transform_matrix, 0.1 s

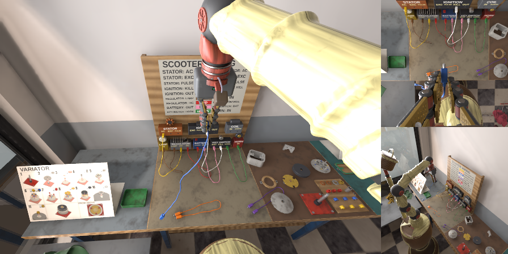R 391 17 569, 17 -4 -99, -18 -98 1, 11. Base. Camera 54 169 863, 73 -21 -65, -27 -96 0
matrix: 0.969 -0.182 0.165 0.391 -0.177 -0.983 -0.044 0.017 0.171 0.013 -0.985 0.569; gripper: 0.011
base: 0.000 0.000 0.000

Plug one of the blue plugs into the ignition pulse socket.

matrix: 0.977 -0.139 0.160 0.392 -0.136 -0.990 -0.027 0.024 0.162 0.005 -0.987 0.590; gripper: 0.000
